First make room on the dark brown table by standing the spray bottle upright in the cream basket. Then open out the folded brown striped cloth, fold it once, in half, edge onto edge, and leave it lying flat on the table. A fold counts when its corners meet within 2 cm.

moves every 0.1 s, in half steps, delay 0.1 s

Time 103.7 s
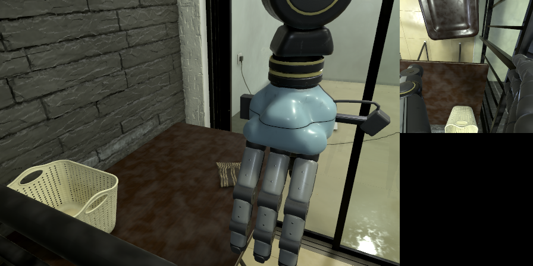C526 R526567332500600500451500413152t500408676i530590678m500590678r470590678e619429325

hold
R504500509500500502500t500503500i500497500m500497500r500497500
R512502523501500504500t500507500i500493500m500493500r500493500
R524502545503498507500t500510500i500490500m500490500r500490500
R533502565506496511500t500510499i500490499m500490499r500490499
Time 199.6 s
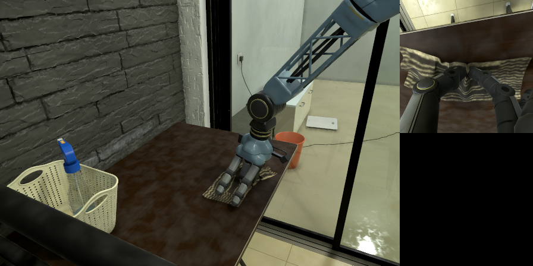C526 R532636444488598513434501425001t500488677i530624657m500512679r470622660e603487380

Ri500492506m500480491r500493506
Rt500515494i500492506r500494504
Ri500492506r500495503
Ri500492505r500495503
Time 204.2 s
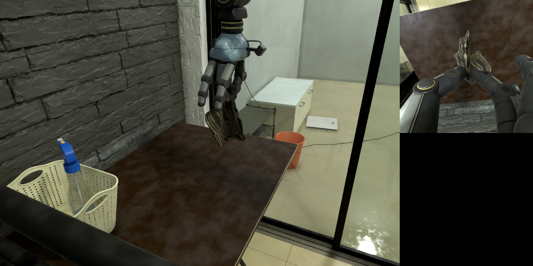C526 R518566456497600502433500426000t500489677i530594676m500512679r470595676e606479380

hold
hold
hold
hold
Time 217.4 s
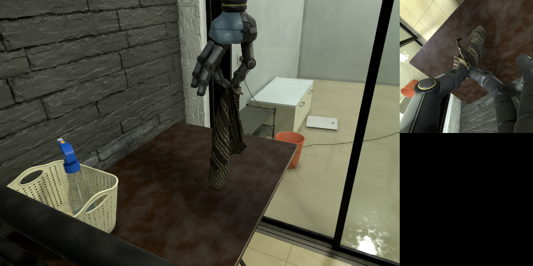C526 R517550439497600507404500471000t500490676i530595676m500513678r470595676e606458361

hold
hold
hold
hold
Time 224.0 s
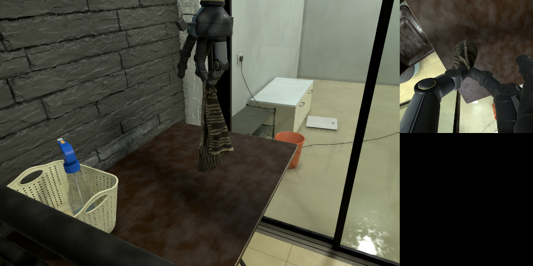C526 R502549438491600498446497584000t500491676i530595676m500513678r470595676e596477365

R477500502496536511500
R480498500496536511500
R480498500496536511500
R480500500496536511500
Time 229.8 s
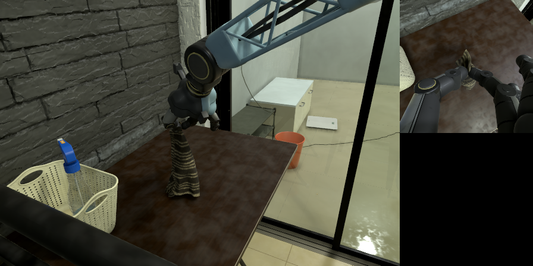C526 R483581430468576556587500549000t500491676i530595676m500513678r470595676e577481315

R546562468508494503500
R547562466509490506500
R550562470509486508500
R552562469509482508500
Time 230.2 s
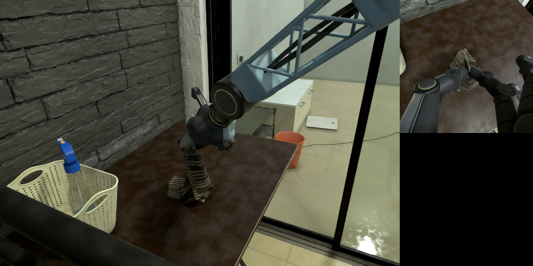C526 R492594423463572559585500553000t500491676i530595676m500513678r470595676e578478310

R551560466511478508500
R549560464510476510500
R549560466510476510500e519490577
R549558466508474510500e510506567
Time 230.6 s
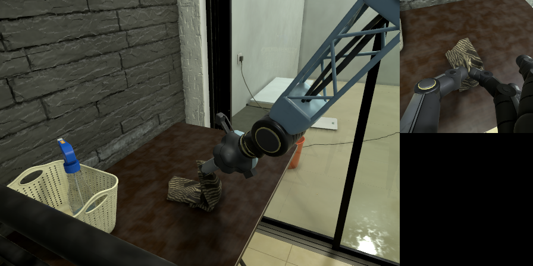C526 R503607416451565558576500565000t500491676i530595676m500513678r470595676e583471323

R549558464508474510500
R551556466510476512500
R548550468510480512500
R546544468508484512500
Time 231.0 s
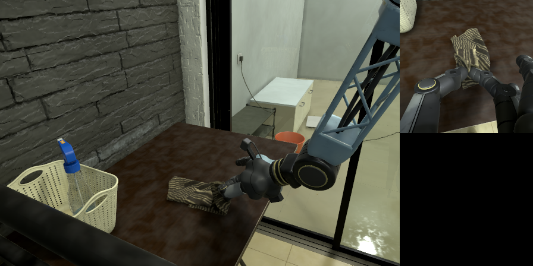C526 R513618409436556553564500577000t500491676i530595676m500513678r470595676e584474333

R544538469508486514500
R543534473508488514500e484546509
R534526478506490509500e486538501
R524516482505494507500
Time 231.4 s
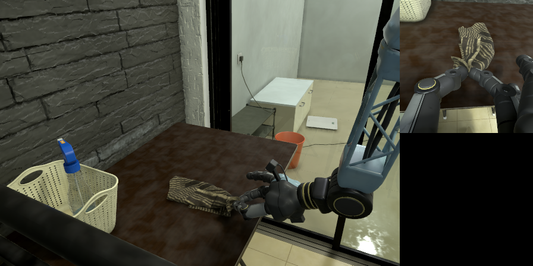C526 R522626402427547549556500583000t500491676i530595676m500513678r470595676e581483337

R512506492
hold
R500500500
hold
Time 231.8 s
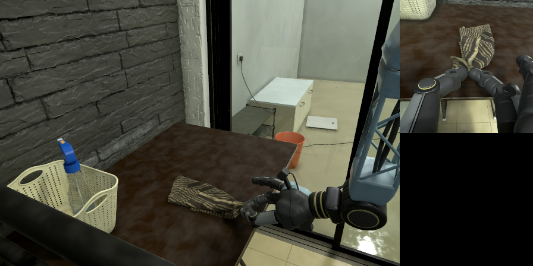C526 R525628400424544548553500585000t500491676i530595676m500513678r470595676e580486337

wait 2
Rm500480491
Rt500505496i500507497m500488494r500508496
Rt500491499i500520489m500503498r500520489
Rt500481500m500513500r500522487
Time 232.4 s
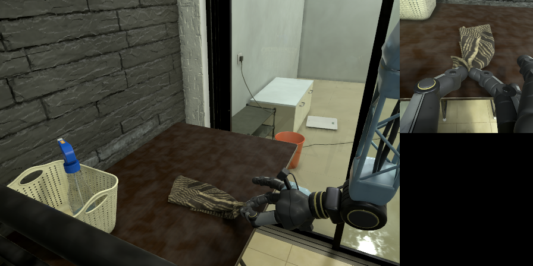C526 R525629400424544548553500585000t500490676i530599674m500513678r470599674e580486337

Rt500480501i500517488m500516501r500519487
Rt500486500i500513490m500512501r500513490
Ri500510492
Rt500498500m500501500
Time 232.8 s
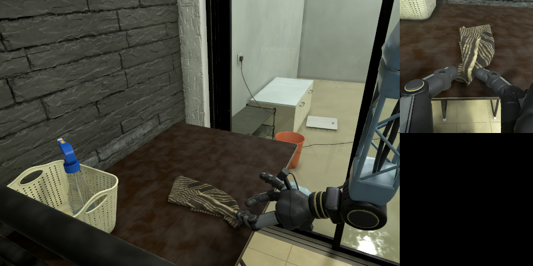C526 R525629400424544548553500585032t500471676i530622659m500527678r470623659e580486337

hold
hold
hold
R502498500
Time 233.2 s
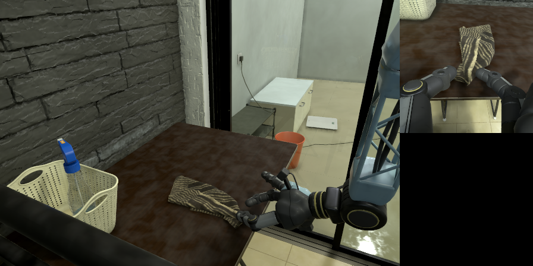C526 R525629400424544548553500585034t500470676i530625657m500528678r470625657e580486337

R511492496
R520478491498500498500
R516456493495500495500
R502436500494500491500e534416492
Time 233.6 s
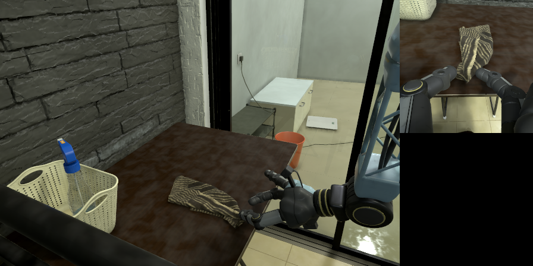C526 R527626399424545548553500585034t500470676i530625657m500528678r470625657e581484337

R481426513491500484500e545402490
R463428524485500479500e550404495
R442456538482502474500e543434512
R428488552481504472500
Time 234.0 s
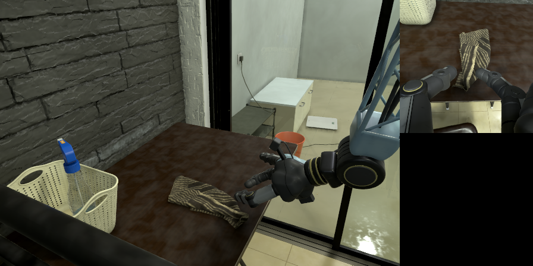C526 R523612402430557544554501584034t500470676i530625657m500528678r470625657e589466336

R416514558479506470500
R412522559479506470500
R415526556481506472500
R419528555481506472500
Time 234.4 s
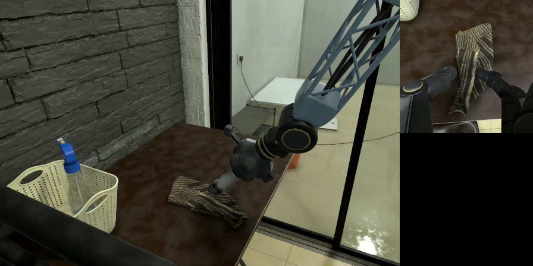C526 R505615413446576537557501582034t500470676i530625657m500528678r470625657e593465345

R426526550482506474500
R435522547483504479500
R438520540485504481500
R444518539487504483500
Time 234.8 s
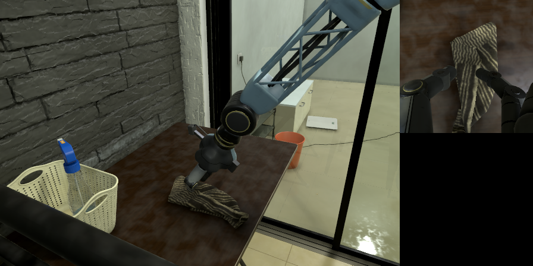C526 R490621423461588528561501579034t500470676i530625657m500527678r470625657e592480359

R447518533488502486500e487596538
R459514527492502488500e487588528
R470510521494502491500
R482504509
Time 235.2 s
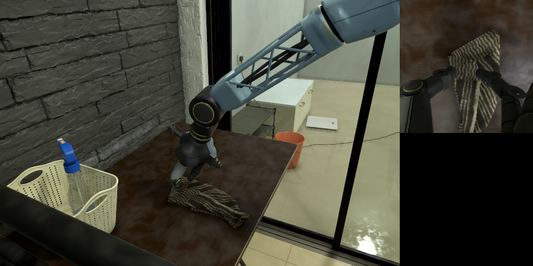C526 R481624430472593522563501578034t500470676i530625657m500527678r470625657e589499367

R493502505
hold
hold
R498502500500502500500
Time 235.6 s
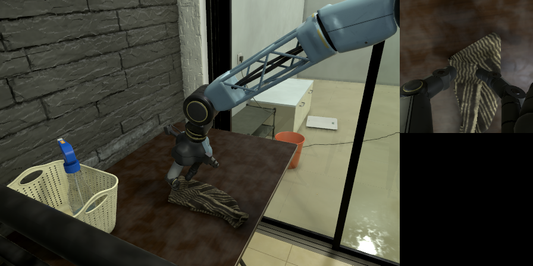C526 R479624431473594521563501578034t500470676i530625657m500527678r470625657e588505368

R498504500500504498500t500496500m500504500
R498506498498504498500t500493500m500507500
R498506498498504498500t500490500m500510500
R498502500500504498500t500489500m500511500
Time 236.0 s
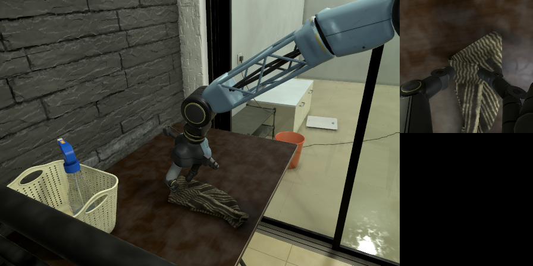C526 R479626430474594521565501576043t500466676i530625657m500532678r470625657e587506367

R498504498500504498500t500488500m500512500
R498506498500504498500t500488500m500511500
R498508500500504498500
R498510500500504498500
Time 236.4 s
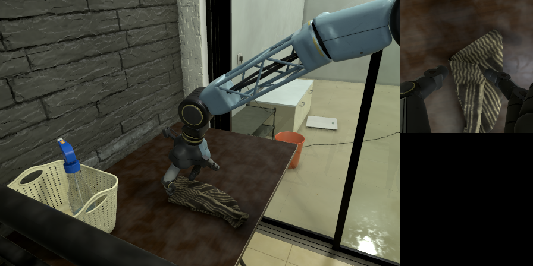C526 R479627430476595522567500574070t500453676i530625657m500546678r470625657e586509366

R498514498500504498500
R498516500
R500520500
R500524500
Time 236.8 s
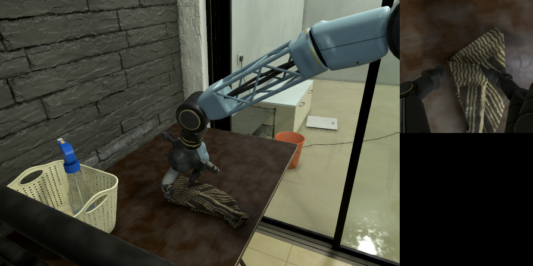C526 R478630430478595522568499573075t500450676i530625657m500548678r470625657e585512365

R500524500
R500520500
R500518498
R500512498
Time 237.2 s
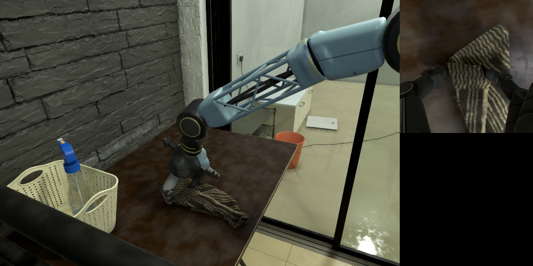C526 R478634430478595522568499573075t500450676i530625657m500548678r470625657e585516365

hold
hold
hold
hold
R498504500498500502500t500502500m500498500
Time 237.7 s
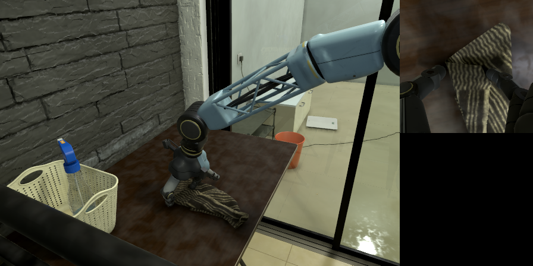C526 R478635430478595522568499573075t500450676i530625657m500548678r470625657e585517365

R498506498t500505500m500495500
R498506498498500502500
R497500495t500505500m500495500
R496500497t500505500m500495500
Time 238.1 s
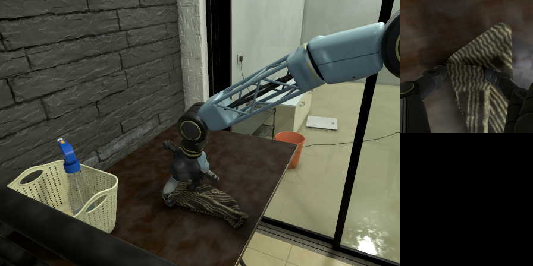C526 R478636429477595521568500573068t500453676i530625657m500544678r470625657e585518366

R495500495t500505500m500495500
R495500495t500505500m500495500
R497500495t500505500m500495500
R496500497t500506500m500495500
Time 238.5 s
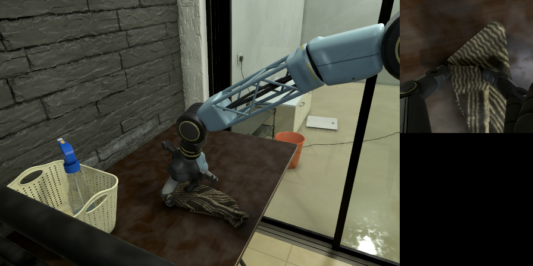C526 R477636428477595521568500573057t500459676i530625657m500539678r470625657e584519365

R497500495t500506500m500495500
R497500495t500506500m500495500
R497500495t500506500m500495500
R496500497t500506500m500494500
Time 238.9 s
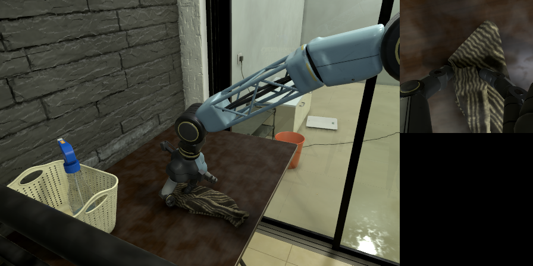C526 R476636428477595521568501573046t500465676i530625657m500534678r470625657e584519365

R497500495t500506500m500494500
R497498495t500506500m500494500
R497498495t500506500m500494500
R496500497t500506500m500494500
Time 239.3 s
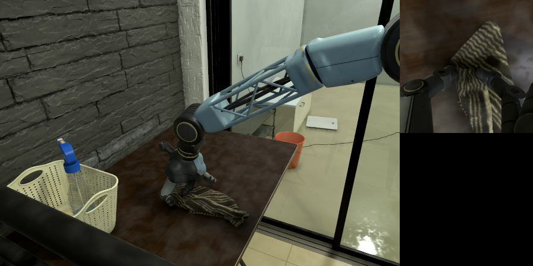C526 R475636427477595521568501573032t500472676i530625657m500527678r470625657e584520364

R496500497t500506500m500494500
R496498497t500506500m500494500
R497498495t500506500m500494500
R497498495t500506500m500494500
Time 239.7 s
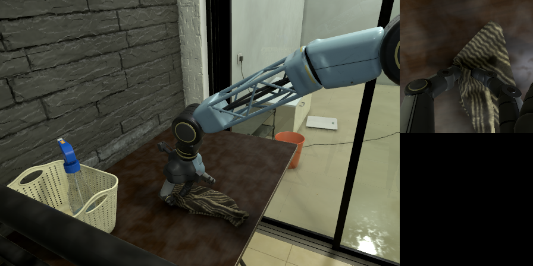C526 R475636426477595521568501573018t500478676i530625657m500520678r470625657e583520364

R497498495t500506500m500494500
R496498497t500506500m500494500
R496498497t500506500m500494500
R497498495t500506500m500494500
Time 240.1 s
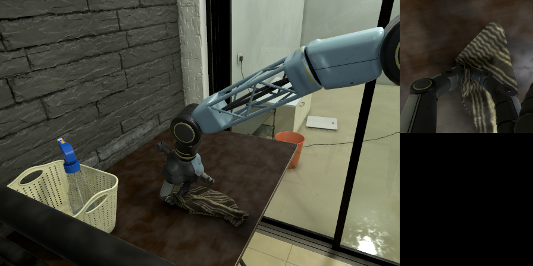C526 R474636425477595521568501573004t500485676i530625657m500513679r470625657e583520363

R497498495t500506499m500494499
Rt500507499m500493499
Rt500503499m500496499
Rt500507497i500499501m500489495r500499501
Rt500512495i500495505m500482492r500495505
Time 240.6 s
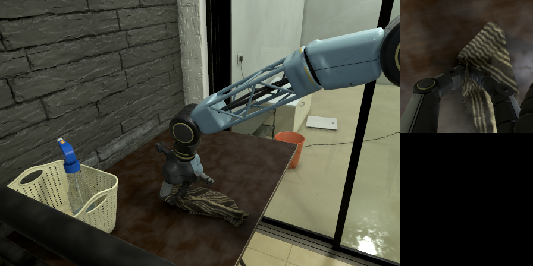C526 R473635425477595521568501573000t500488677i530625657m500511680r470625657e583521363

Rt500515493i500491508m500478489r500491508
R500498500i500492507r500492507
R504484503i500492506r500492506
R507466505i500492506r500492506
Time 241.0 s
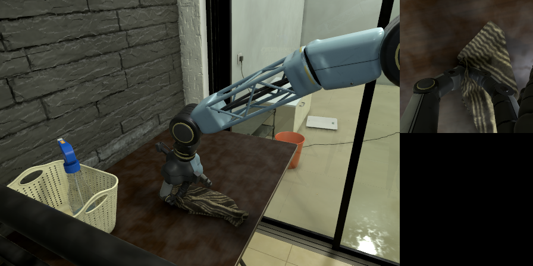C526 R473635425477595521568501573000t500488677i530617664m500511679r470617664e583520363

R510444510i500494504r500494504
R516434515500502500500
R524432523498508498500
R532436528496512497500i500502499r500502499
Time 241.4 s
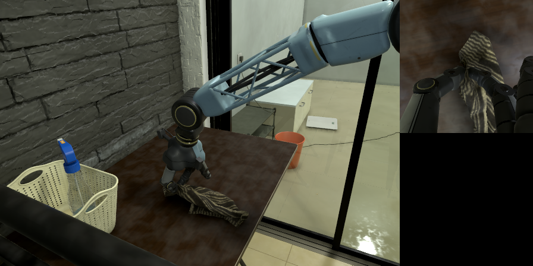C526 R476624427477595521569501572000t500488677i530605672m500511679r470605672e584510363

R540442536496520497500
R548446541497524495500
R549448543497528495500
R551454544497528495500e520466516
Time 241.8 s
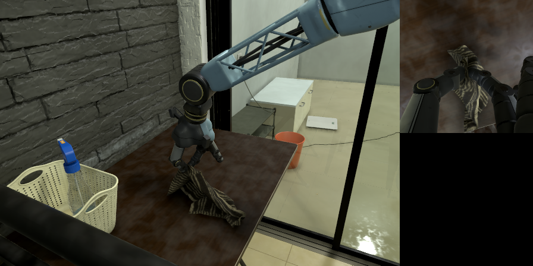C526 R485612435482596522579501561000t500488677i530606671m500511679r470606671e588499365

R555460544496530497500
R557470545494530497500
R554478540492528497500
R554486540493528495500
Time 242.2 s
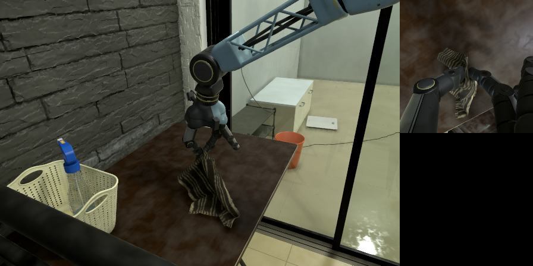C526 R496604444488597522590501543000t500488677i530607671m500511679r470607671e592492368

R552490538494526497500
R545494532496524497500
R536496525496518497500
R525500517496512497500
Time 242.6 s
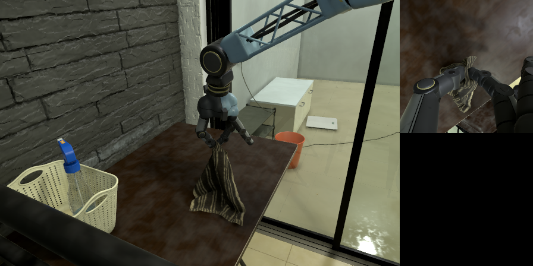C526 R506602451494598520597500526000t500488677i530607671m500511679r470607671e595490372

R513500508
hold
hold
hold
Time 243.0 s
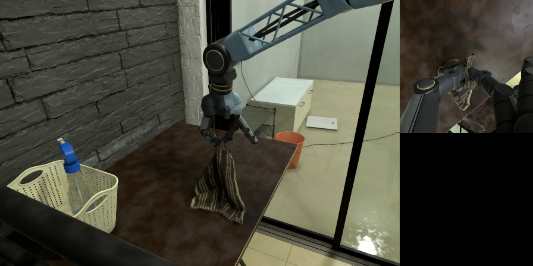C526 R509603452496598519597500523000t500488677i530607671m500511679r470607671e596490373

hold
hold
hold
hold
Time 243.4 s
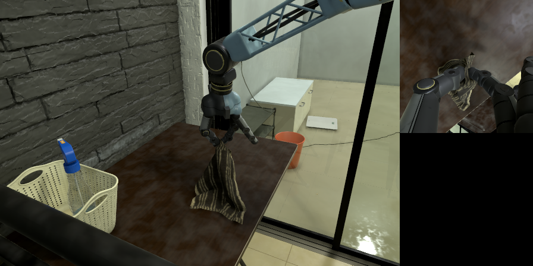C526 R509603452496598519597500523000t500488677i530607671m500511679r470607671e596490373

hold
hold
hold
hold
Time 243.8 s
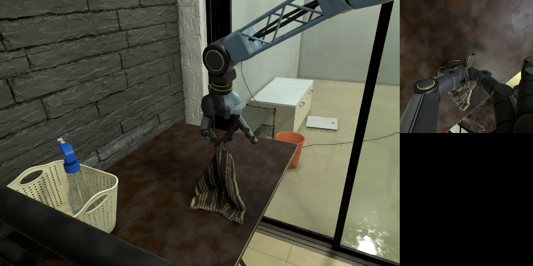C526 R509603452496598519597500523000t500488677i530607671m500511679r470607671e596490373

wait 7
R510502512500504500500
R524506525498506500500
R540512538496510499500
R549514545496512499500
